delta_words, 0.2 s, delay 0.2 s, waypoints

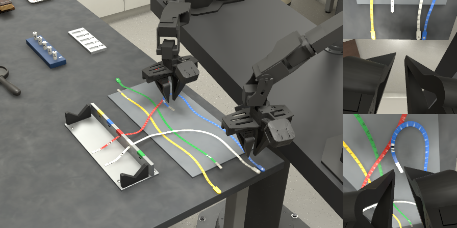R 6 819 1200, 4 100 -5, 86 -1 50, 16. L 184 761 903, -2 100 0, 94 2 34, 16. Camera 859, 0 59 81, 100 -1 0

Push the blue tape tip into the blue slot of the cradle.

R left 20 up 20 away 5 cw 26 open 1 L left 30 down 10 away 40 open 1
